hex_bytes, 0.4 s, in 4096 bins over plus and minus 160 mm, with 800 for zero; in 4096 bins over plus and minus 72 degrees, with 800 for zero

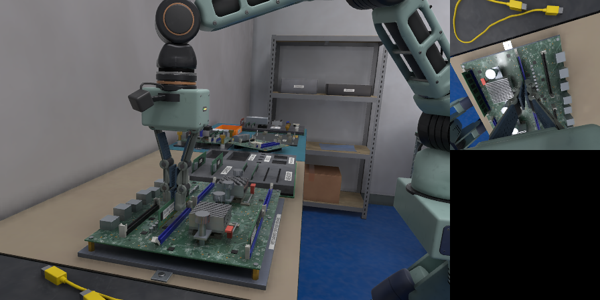R -77 199 536, 0 100 0, -97 0 24, 2. Base. Camera 252, 1 21 98, 100 -3 0

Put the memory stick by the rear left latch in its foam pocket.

7FB806755800800800FFF800800800
